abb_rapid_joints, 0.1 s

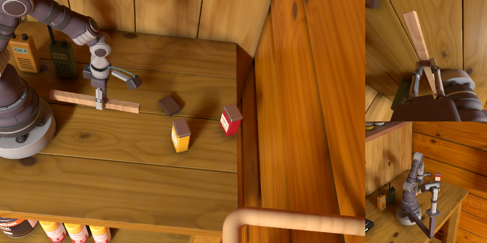R joints -33 24 19 121 7 40 16, 135 160 969, -8 -3 -100, 50 -86 -1, 18. Camera 617 -216 1731, -31 49 -82, 78 62 7
MoveAbsJ [-32.5,24.2,19.1,121.3,6.9,39.9,15.8], vmax, fine, tool0;
g_MoveTo 18.0;

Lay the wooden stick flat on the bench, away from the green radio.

MoveAbsJ [-25.2,31.4,10.0,110.9,6.4,42.3,-2.2], vmax, fine, tool0;
g_MoveTo 8.4;
